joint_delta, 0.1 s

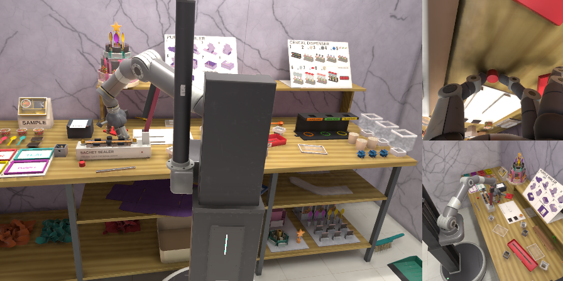R joints -57 63 -19 63 -16 65 -5, 593 462 27, 19 -19 -96, 82 57 5, 24, tips 0 -25 176, 30 122 160, 0 23 178, -30 125 157. Torso joints 734. Base. Camera -1008 149 739, 91 -8 -40, -6 -100 7

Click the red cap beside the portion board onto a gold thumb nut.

R500500500500500500500484t500505499i500503497m500493498r500499501
